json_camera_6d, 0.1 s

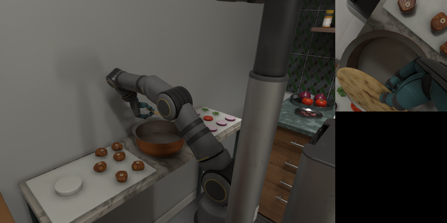R -70 1 1019, 78 13 62, -25 96 11, 0, tips 12 32 104, 17 44 104, 4 44 105. Base. Camera 586, 2 -92 -40
{"arm": {"position": [-0.070, 0.001, 1.019], "rotation": [0.581, 0.243, -0.777, -0.249, 0.962, 0.115], "gripper": 0.000, "thumb": [0.012, 0.032, 0.104], "index": [0.017, 0.044, 0.104], "middle": [0.004, 0.044, 0.105]}, "base": [0.000, 0.000, 0.000]}

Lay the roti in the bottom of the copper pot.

{"arm": {"position": [-0.067, 0.009, 1.024], "rotation": [0.569, 0.259, -0.781, -0.279, 0.954, 0.114], "gripper": 0.000, "thumb": [0.012, 0.045, 0.099], "index": [0.017, 0.038, 0.102], "middle": [0.004, 0.041, 0.103]}, "base": [0.000, 0.000, 0.000]}
